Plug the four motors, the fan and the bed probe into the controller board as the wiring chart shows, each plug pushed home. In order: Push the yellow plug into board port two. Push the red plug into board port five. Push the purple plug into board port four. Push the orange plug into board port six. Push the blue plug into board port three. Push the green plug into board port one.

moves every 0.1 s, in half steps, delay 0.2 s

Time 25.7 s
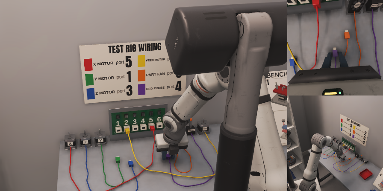C526 R521686505493592538598500519024e556566424

R500500500
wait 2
R497478502
R492452507
R477426520
R460420536
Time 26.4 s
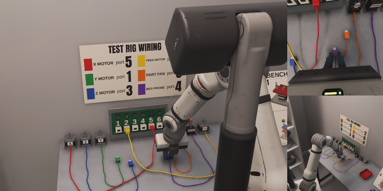C526 R521685505493592538598500519015e556565424

R440432556
R429456570500498500500
R427488578
R434512578
R454528560
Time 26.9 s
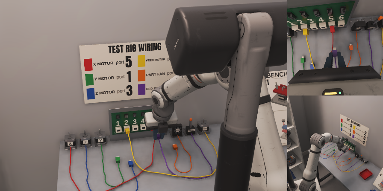C526 R508667517492592538598500520015e552568427

R475530541
R490518519
hold
R500500500
hold
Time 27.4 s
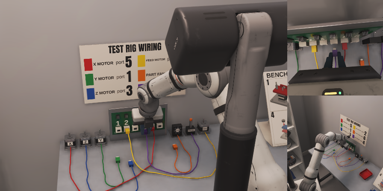C526 R500673529492592538598500520015e546575436

hold
R499498507
R500498512
R499498514
R498500513
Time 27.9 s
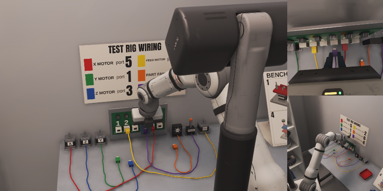C526 R500672530492592538598500520015e546576436

R496498514
R496500514
R496500518
R497502523
R497502527
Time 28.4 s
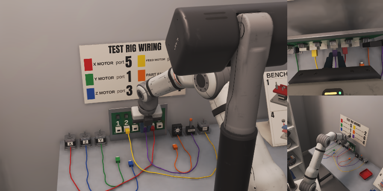C526 R499672532492592537598500520015e545577438

R496502521
R497502523
hold
hold
R497502515
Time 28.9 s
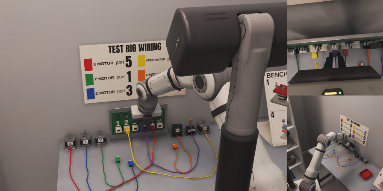C526 R499672533493593536598500520015e545579440

R499502507
R501502502
R501500497
R503500496
hold
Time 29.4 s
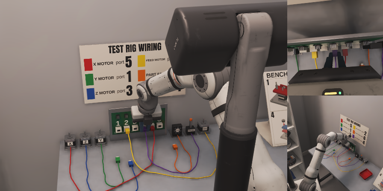C526 R499672533492592538598500520015e545578439

hold
R502500499500500500510
R502500499500500500509
hold
hold
R500500500
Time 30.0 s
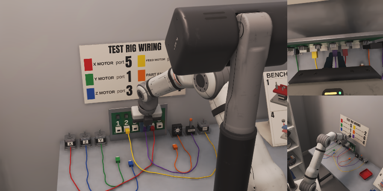C526 R499672533492592539598500520019e545578438

hold
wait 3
R504480491
R513462479
R538452461
R564460446
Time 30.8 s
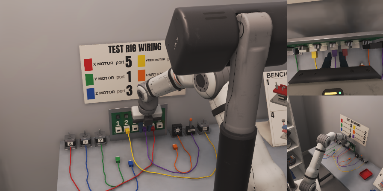C526 R499672533492592538598500520024e546577438

R583474440500502500500
R593490441
R593510446
R591522454499502498500
R568530469
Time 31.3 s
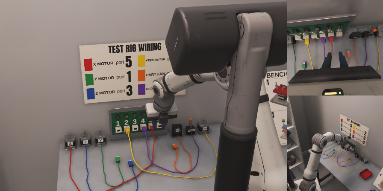C526 R515664520492592539598500519024e556566425

R541532487500502500500
R517524497
hold
R502500499
hold
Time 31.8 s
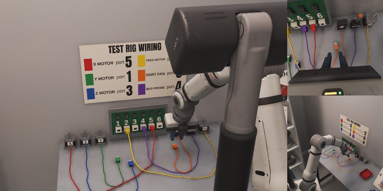C526 R530670514492592539598500518024e562563421

hold
R500512509
R502528515
R501548522
R499556523
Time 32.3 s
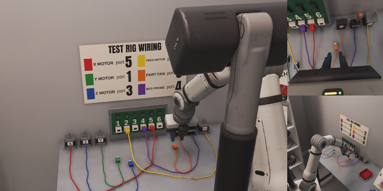C526 R530673515493592539598500518024e562564423

R497554523
R496544518
R498530513
R498518508
R499506503500502500500
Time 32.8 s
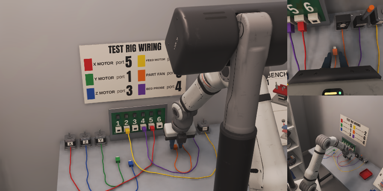C526 R530684520493592539598500518024e559569431

R500502500
hold
R500500500500500500476
hold
hold
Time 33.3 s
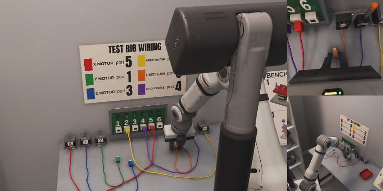C526 R530686521493592539598500517022e558570433

hold
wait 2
R498476501
R495450503
R483422510500498500500
R467414519500496500500
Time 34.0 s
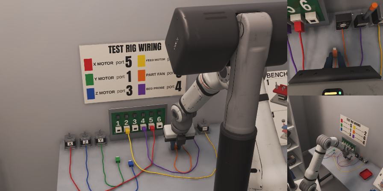C526 R529683521493592539598500517015e559569431

R447438536500496500500
R439474550
R450514551500498500500
R472528536
R491522517
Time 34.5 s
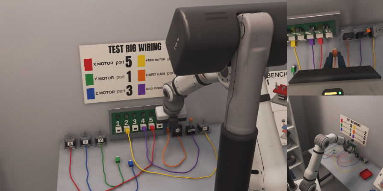C526 R520669527492592539598500519015e557569431

hold
hold
hold
hold
R499498507
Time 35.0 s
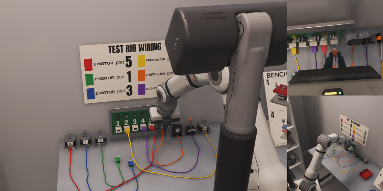C526 R516673532492592539598500520015e554573436

R499496514
R498498517
R499500514
R498500513
R497500515
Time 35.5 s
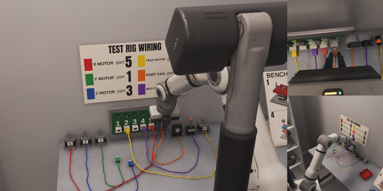C526 R516673535492592539598500520015e553574438

R496500518
R497500523
R496500525
R495500528
R497500523
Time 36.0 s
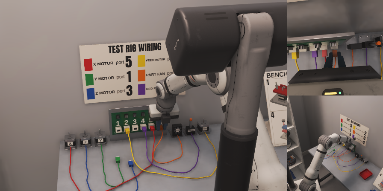C526 R516672537492592537598500520015e553576440

hold
hold
R497500515
R499500507
R501500502
R501500497
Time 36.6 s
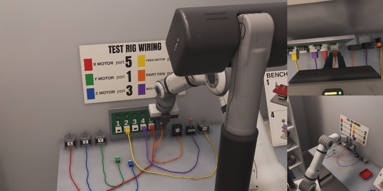C526 R516672537492593537598500520015e553576440

R503500496
hold
hold
R502500499500500500510
R502500499500500500509
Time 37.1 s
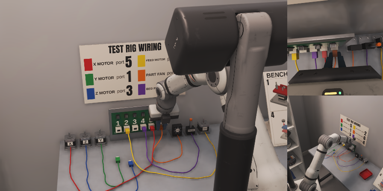C526 R516673537492592539598500520015e553575439

hold
hold
R500498500
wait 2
R500500500
hold
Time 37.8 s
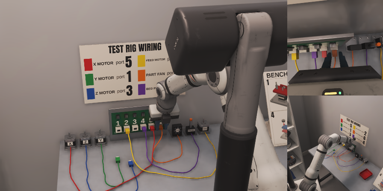C526 R516672537492592539598500520024e553575439

hold
R500484491
R495468478
R479456454
R463462434
R447472422
R439482420499498498500
R435492420499496498500
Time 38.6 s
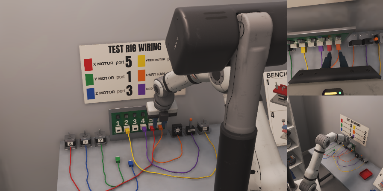C526 R512666529491591539598500520024e553570431

R432500419
R430506420498496501500
R429510423
R432516428500496500500
R436520435
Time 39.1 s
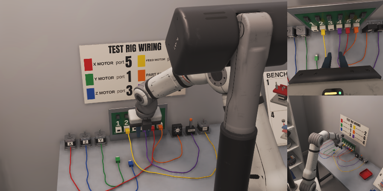C526 R496664508491592539597500522024e549566420

R450526455
R466528476
R483520491
hold
hold
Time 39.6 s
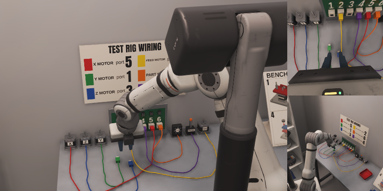C526 R482669495491592539597500524024e543566417

hold
hold
R500510504
R498522508
R497538515
R496546518500502500500
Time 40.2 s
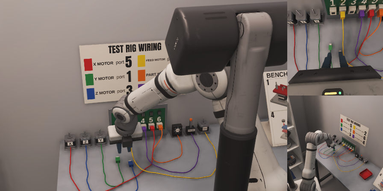C526 R481671495491592539597500524024e542567417

R497546520
R501538518
R516522512
R531510501
R529502491
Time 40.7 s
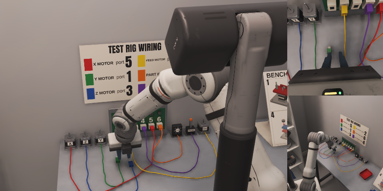C526 R480681499491592539597500523024e537572423

R522506481
R511512475
R508514473
R506512478
R503508485
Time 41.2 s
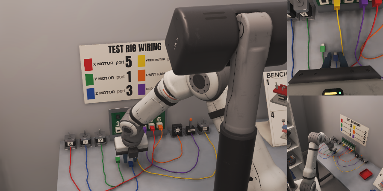C526 R486684497491592539597500523024e540570422

hold
R501502497
hold
R500500500500500500476
hold
hold
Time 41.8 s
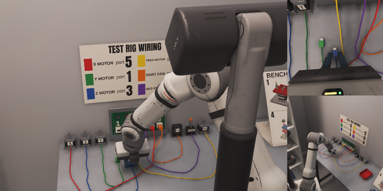C526 R487686493491592539597500523024e540570421

R500500500
hold
hold
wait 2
R501482502
R501462506
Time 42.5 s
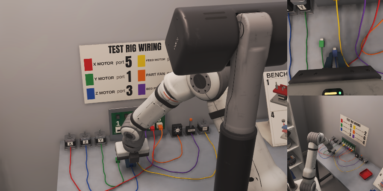C526 R487686493491592539597500523015e540570421

R505438520
R507430537
R513434559500502500500
R514446575
R517466587500504500500
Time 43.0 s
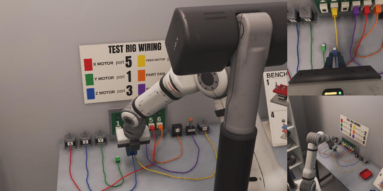C526 R488674498491592539597500523015e544567419

R516484594
R512506592
R509522582500502500500
R504528560
R500526537
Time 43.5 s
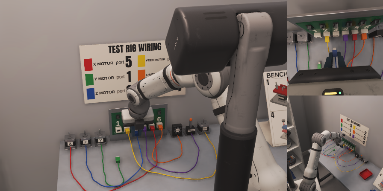C526 R491669520492592538598500521015e544572429

R500514516
hold
hold
hold
R499500498
hold
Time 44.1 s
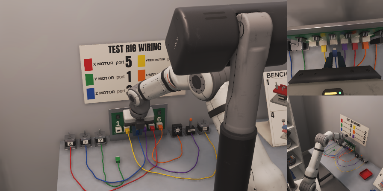C526 R492673527492592539598500520015e542577436

hold
hold
R499500498
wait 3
R499498507
R499496514
R498498517
R498498513
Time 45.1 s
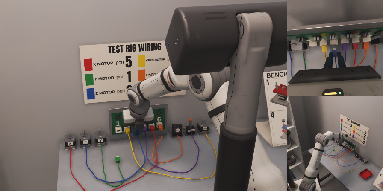C526 R491673528492592539598500520015e542577436

R497498511
R498500513
R496500518
R497500523503500501500
R494500526
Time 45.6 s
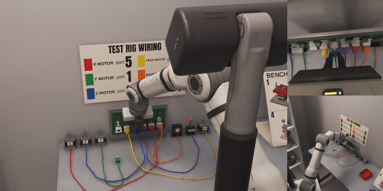C526 R491672530492592538598500520015e541579438

R495502528
R495502528
hold
hold
R499500514
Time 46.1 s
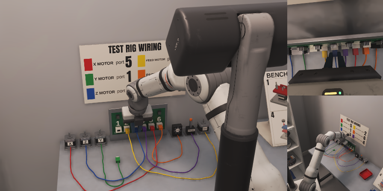C526 R491672532493593537598500520015e541581439

R499500507
R501500502
R501500497
R502500495
hold
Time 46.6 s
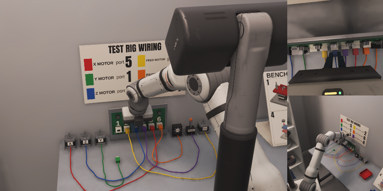C526 R491672532492592539598500520015e541580439

hold
R501500497497500499510
R502500499497500499509
hold
R500498500500500500500
hold
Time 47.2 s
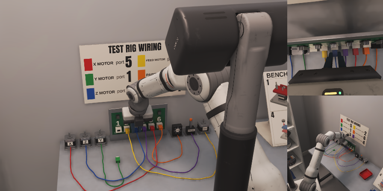C526 R491673531492592539598500520020e541579438

hold
R500500500
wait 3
R500484491
R499468478
R492456452
R483460432
R471470415502502499500
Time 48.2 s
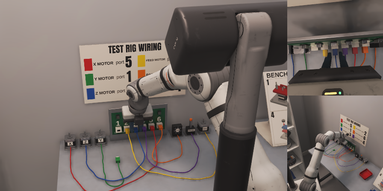C526 R491670530492592539598500520024e542578436

R467484408502504499500
R463496406
R462506407501504502500
R460514412501504502500
R461522421
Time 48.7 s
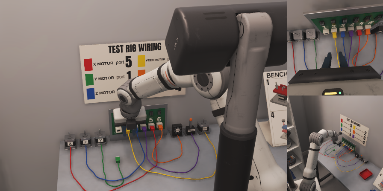C526 R484664509493591540598500519024e542569423

R470528446500502500500
R479530471
R491520489
hold
R500500500
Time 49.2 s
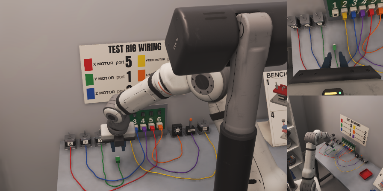C526 R476669493493591541599500516024e539568416

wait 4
R501500502
hold
R501500502
hold
hold
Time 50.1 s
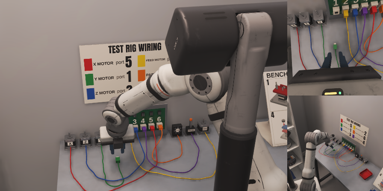C526 R475670493493591541599500516024e538568416

R498512505
R497528511500502500500
R497548520500504500500
R497556523500504500500
R497554523
R497544520
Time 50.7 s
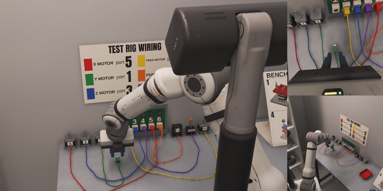C526 R475677495494591541599500515024e536571419

R498530513
R499518507
hold
hold
R500498500500502500476
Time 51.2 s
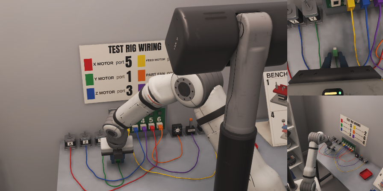C526 R474686499494591541599500514024e532576425

hold
R500500500500500500500
hold
hold
hold
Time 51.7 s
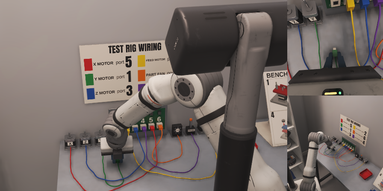C526 R474685499494591541599500514015e531576425

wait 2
R501482502
R501460506
R501432518500498500500
R503422530500496500500
R503426555500494500500
R505448575500492500500
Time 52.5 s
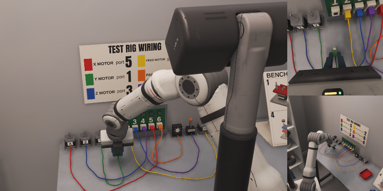C526 R474676501494591541599500515015e534574424

R505482587500492500500
R503512583500494500500
R498528563
R497528540
R498516517
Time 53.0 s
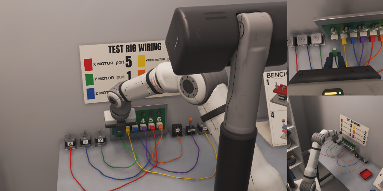C526 R475671521492591540598500520015e535579433

hold
hold
hold
R498498505
R497498511
R496498514
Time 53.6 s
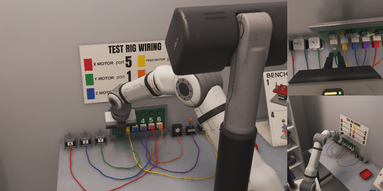C526 R475673523492591540598500520015e534581435

R496500514
R498500513
R496500514
R498500517
R496500521
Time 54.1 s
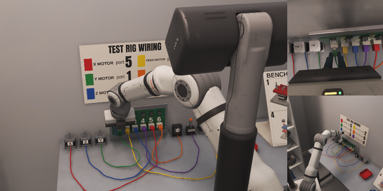C526 R474672526492591540598500520015e533583437

R496502525
R494502526
R497502523
hold
hold
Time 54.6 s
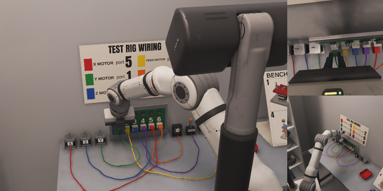C526 R474672528492592539598500520015e532585439

R498502513
R498502505
R500500500
R500500496
R502500495
